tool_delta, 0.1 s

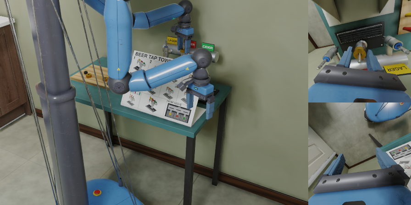R 176 733 1196, 2 100 0, -64 1 76, 94. L 153 698 1763, 0 100 0, -61 0 79, 45. Base. Camera 969, 0 50 86, 100 1 0

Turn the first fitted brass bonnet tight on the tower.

R500500500 L500500499500500441500 B500500500
